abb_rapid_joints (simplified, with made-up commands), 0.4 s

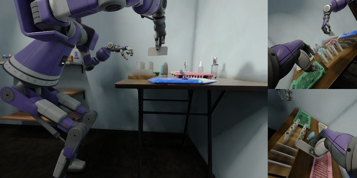R joints 132 25 -81 75 103 -67 -18, 615 -1 932, 0 0 -100, 39 92 0, 0, tips 15 39 124, 24 54 126, 6 54 125, -10 42 56. L joints 11 48 53 131 96 -60 -21, 430 330 917, 50 -28 -82, -71 41 -57, 40, tips 15 -20 124, 24 -75 125, 6 -74 125, -10 -40 66. Torso joints 261. Base. Camera 461 -758 806, 1 99 -16, 100 -1 0
T_ROB_R: MoveAbsJ [132.1,25.3,-80.7,75.2,102.9,-67.3,-17.8], v10, fine, tool0;
T_ROB_R: g_MoveTo 0.0;
T_ROB_R: Set_thumb [15.1,39.2,123.8];
T_ROB_R: Set_index [24.0,53.9,125.5];
T_ROB_R: Set_middle [6.2,53.9,124.9];
T_ROB_R: Set_ring [-9.9,42.1,56.1];
T_ROB_L: MoveAbsJ [11.4,48.2,52.7,131.2,95.7,-59.5,-21.2], v10, fine, tool0;
T_ROB_L: g_MoveTo 39.9;
T_ROB_L: Set_thumb [15.2,-19.7,124.1];
T_ROB_L: Set_index [23.5,-74.6,125.5];
T_ROB_L: Set_middle [6.0,-74.5,125.3];
T_ROB_L: Set_ring [-9.8,-40.3,66.1];
Set_torso [261.3];
Set_base [0.0,0.0,0.0];

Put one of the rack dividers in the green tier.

T_ROB_R: MoveAbsJ [132.2,25.5,-80.7,75.4,102.8,-67.3,-17.7], v150, fine, tool0;
T_ROB_R: Set_thumb [17.4,57.2,116.2];
T_ROB_R: Set_index [21.6,44.1,121.7];
T_ROB_R: Set_middle [5.5,45.7,120.9];
T_ROB_R: Set_ring [-9.9,42.1,56.0];
T_ROB_L: MoveAbsJ [11.4,48.2,52.8,131.3,95.7,-59.6,-21.1], v150, fine, tool0;
T_ROB_L: g_MoveTo 39.6;
T_ROB_L: Set_thumb [15.2,-19.6,124.3];
T_ROB_L: Set_index [23.5,-74.7,125.4];
T_ROB_L: Set_middle [6.0,-73.9,125.3];
T_ROB_L: Set_ring [-9.8,-40.3,66.4];
Set_base [10.3,1.5,4.7];
